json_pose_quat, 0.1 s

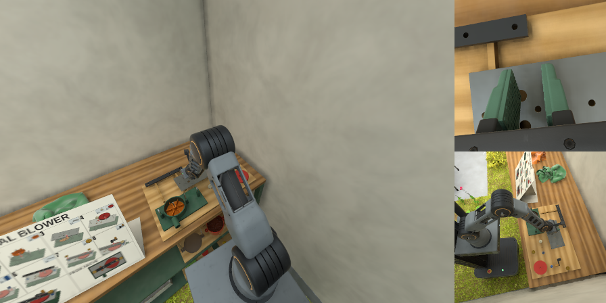R 618 44 63, 67 15 -72, 16 -99 -6, 25. Base. Camera 12 125 737, 64 -37 -67, -50 -87 0
{"arm": {"position": [0.618, 0.044, 0.063], "rotation": [0.057, -0.926, -0.065, -0.368], "gripper": 0.025}, "base": [0.000, 0.000, 0.000]}

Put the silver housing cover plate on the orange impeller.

{"arm": {"position": [0.617, 0.044, 0.050], "rotation": [0.058, -0.924, -0.065, -0.371]}}
